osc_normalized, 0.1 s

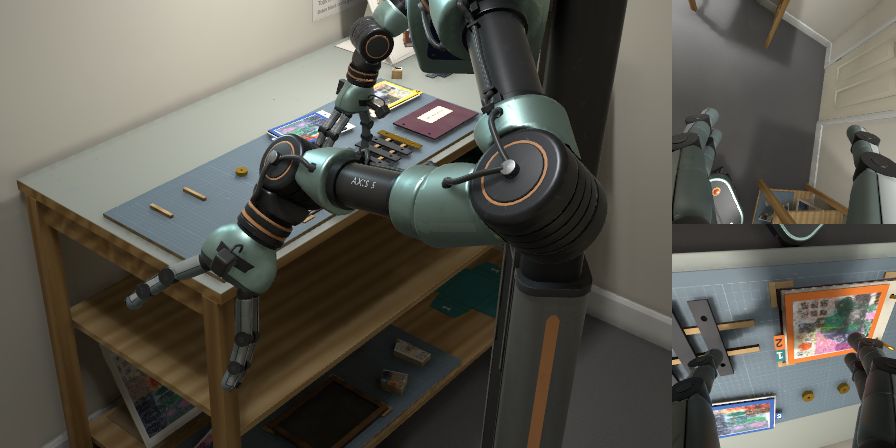R 216 -462 73, 22 5 -98, 63 76 18, 126, tips 0 -73 145, 12 72 146, -12 72 146. L 379 409 283, 55 31 -77, 80 -44 40, 126, tips 0 75 145, 12 -74 147, -12 -74 147. Base. Camera 186 1311 1008, 2 -85 -53, -100 -3 1

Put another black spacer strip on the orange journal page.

[-0.034, -0.043, -0.001, 0.110, 0.012, -0.250, -1.00, 0.000, 0.000, 0.000, 0.000, 0.000, 0.000, 0.000, 0.000, 0.000, 0.000, 0.000, 0.000, 0.000, 0.000, 0.000, -1.00, 0.000, 0.000, 0.000, 0.000, 0.000, 0.000, 0.000, 0.000, 0.000, 0.000, 0.000, 0.000]
